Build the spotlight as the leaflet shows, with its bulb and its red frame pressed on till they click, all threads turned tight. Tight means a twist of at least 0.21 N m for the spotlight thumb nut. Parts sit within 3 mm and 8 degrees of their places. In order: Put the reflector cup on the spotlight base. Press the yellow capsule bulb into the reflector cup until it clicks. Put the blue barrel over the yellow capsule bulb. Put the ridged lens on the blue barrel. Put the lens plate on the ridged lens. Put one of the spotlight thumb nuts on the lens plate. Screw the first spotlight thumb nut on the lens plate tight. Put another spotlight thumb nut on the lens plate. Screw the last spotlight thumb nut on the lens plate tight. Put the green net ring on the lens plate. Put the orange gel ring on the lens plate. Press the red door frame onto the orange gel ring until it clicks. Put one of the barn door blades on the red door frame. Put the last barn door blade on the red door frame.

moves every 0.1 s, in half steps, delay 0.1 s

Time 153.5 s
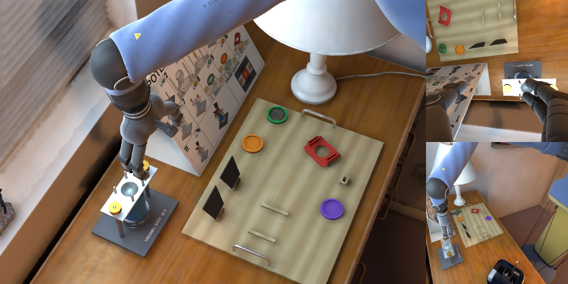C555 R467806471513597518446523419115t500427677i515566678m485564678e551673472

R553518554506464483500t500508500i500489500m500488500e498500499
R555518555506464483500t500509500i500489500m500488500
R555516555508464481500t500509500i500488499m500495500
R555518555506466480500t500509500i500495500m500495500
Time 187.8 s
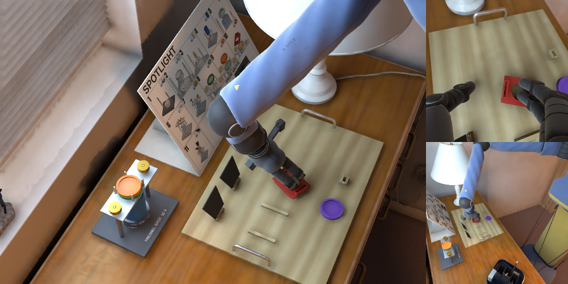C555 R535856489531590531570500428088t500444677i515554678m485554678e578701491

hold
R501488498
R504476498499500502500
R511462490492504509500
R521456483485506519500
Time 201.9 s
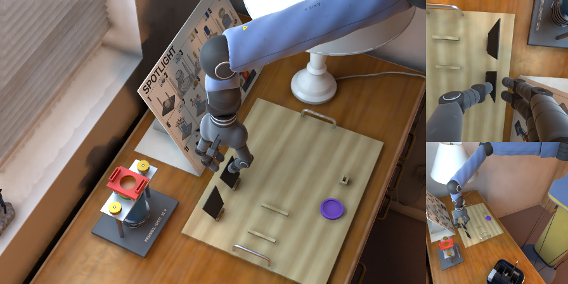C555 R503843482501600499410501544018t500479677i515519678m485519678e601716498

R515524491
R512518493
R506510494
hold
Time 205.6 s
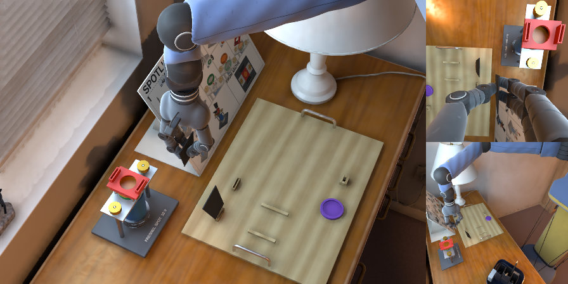C555 R479814473498600494411501545000t500489676i515508678m485510677e587705495

R390444467497502505500e395408453
R392446468497502505500
R394448469497502505500e407448442
R409470472496502502500
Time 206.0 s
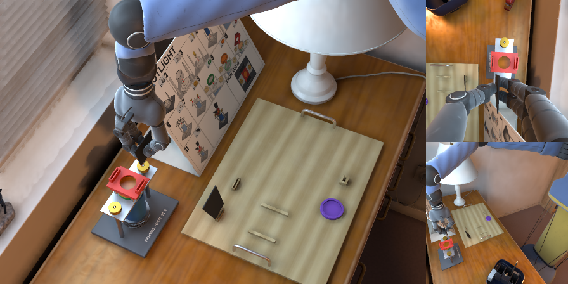C555 R456803466496600491412501547000t500489676i515508678m485510677e566690485

R423484479498502503500
R459510485
R487518494
R504514498
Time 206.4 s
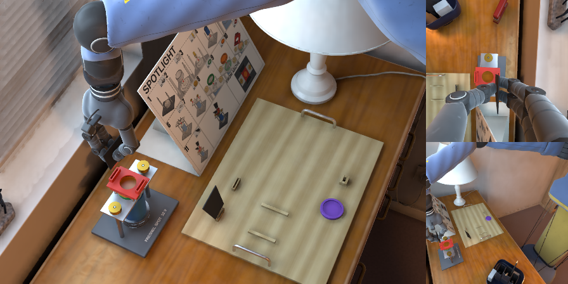C555 R442802463495599489412501548000t500489676i515508678m485510677e553687475

hold
Rm500493497
hold
hold
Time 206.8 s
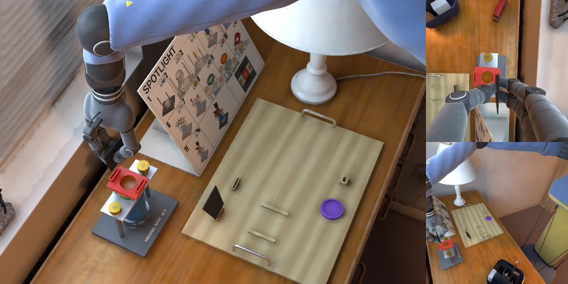C555 R443804463495599490412500548000t500489676i515508678m485510677e553688475

hold
R501502496
R497506493
R497508491498502499500
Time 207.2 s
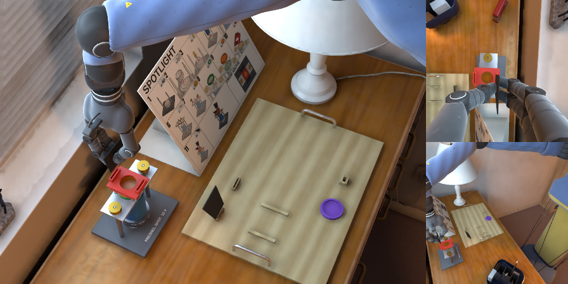C555 R443804463495599490412500548000t500489676i515508678m485509677e553688475

R498508492
R499508494500500500500
R501506498
hold
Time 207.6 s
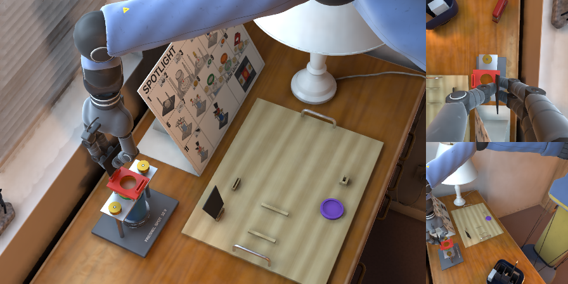C555 R442807462495599489413501549000t500489676i515508678m485509677e551690474

hold
R501498496507500497500
R500498493512500493500
R497498486514500493500
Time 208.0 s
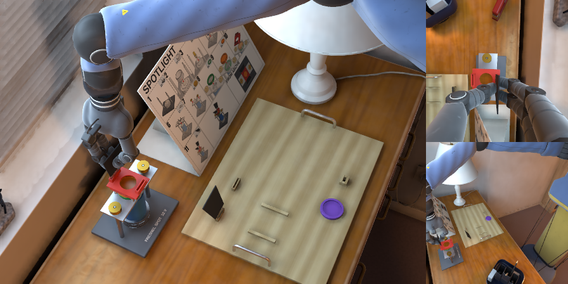C555 R442807462496600492412501548000t500489676i515508678m485509677e550690474

R496498488514500493500e459486464
R494498494510500495500e464486467
R491496499e471490474
R491496503
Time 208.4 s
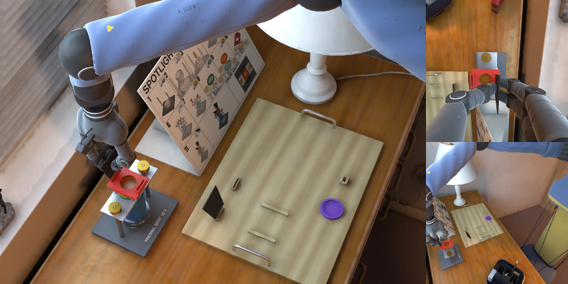C555 R441808461501600499413501549000t500489676i515508678m485509677e544687468

R491500503
R491500503
R489498502
R494498498502500501500
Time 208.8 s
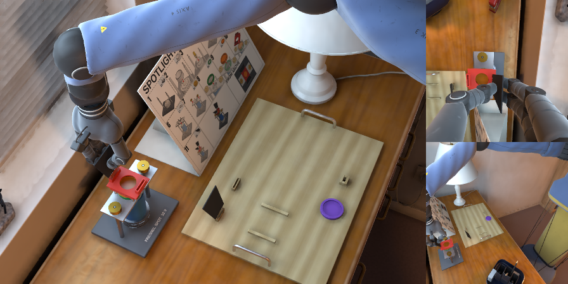C555 R438808462501600499413501549000t500489676i515509678m485510678e542686466

R499496497
hold
R501496498
hold
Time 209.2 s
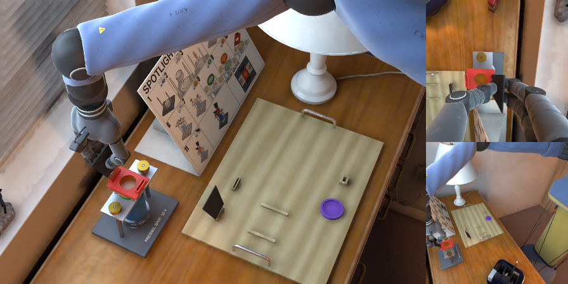C555 R438808462501600500413501549000t500489676i515509678m485510678e541687465

R499500497
R499504497
R501508498
R502508497
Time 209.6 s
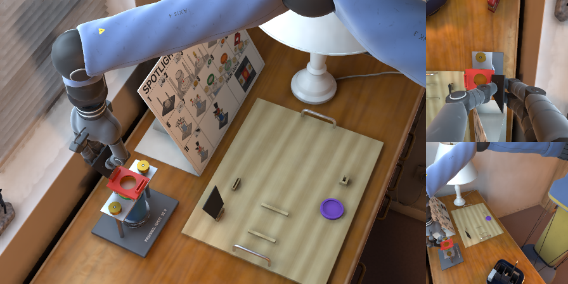C555 R438809462501600500413501549000t500489676i515509678m485510678e541687465

hold
hold
hold
Rt500506498i500494498m500494498
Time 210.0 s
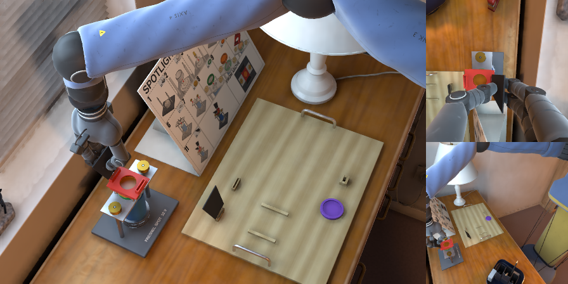C555 R438810462501600500413501549000t500489676i515509678m485510678e541688465

Rt500502499i500498499m500498499
Rt500499500i500501500m500501500
Rt500498500i500502500m500502500
Rt500497500i500503500m500503500
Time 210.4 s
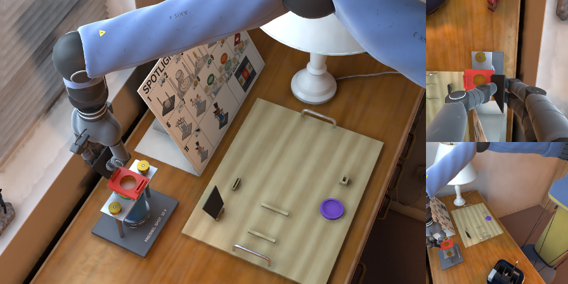C555 R438810462501600500413501549001t500488676i515511679m485512678e541688465

Rt500496500i500504500m500504500
Rt500493500i500507500m500506500
Rt500495500m500504500
Ri500504499
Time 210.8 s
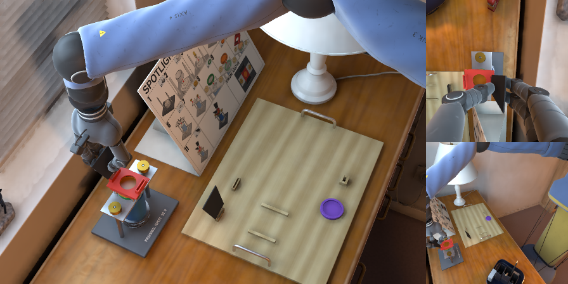C555 R438810462501600500413501549009t500484676i515515679m485515678e541688465

hold
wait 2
R497486501
R491472503
R484456506
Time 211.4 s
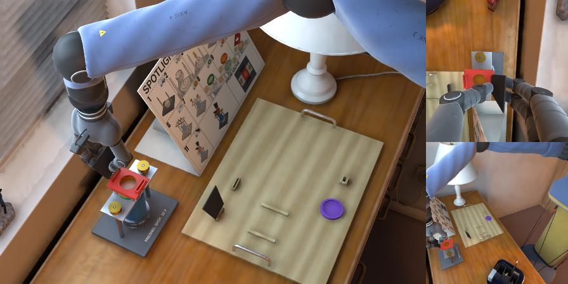C555 R437810463501600500413501549015t500481676i515518678m485518678e541688465

R484444506
R492436505
R513440502e507472504
R557476497500498500500e541480539
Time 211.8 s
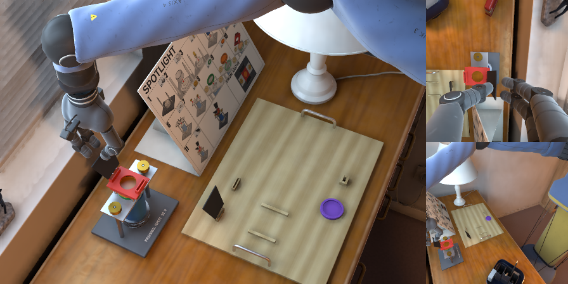C555 R434799464500600500413500549015t500481676i515518678m485518678e540683463

R600516493t500498500i500501500m500502500e572502566
R621544493498496499500e583518571
R623554491e585530567
R619554489498496499500e584532562
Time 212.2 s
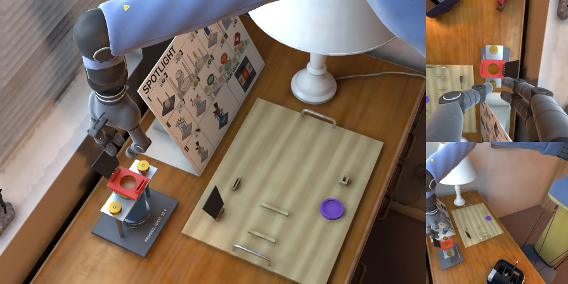C555 R448799464500600500412500548016t500480676i515519678m485518678e554680476

R619554489e582526554
R617564488e576534548
R609566490498498499500e573536543
R585568494498496499500
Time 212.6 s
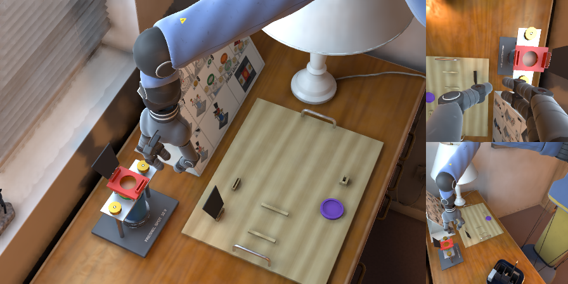C555 R476814462500600500411500545018t500479676i515519678m485520678e572686488

R561580494
R534578496
R519576496
R509558497e493536496
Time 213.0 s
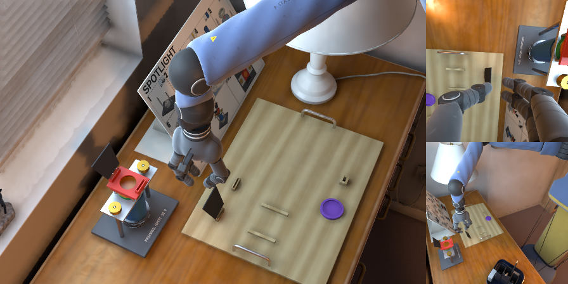C555 R489827462501600500410501544018t500479676i515519678m485520678e580694492

R504534498e493518496
R502514497
hold
hold
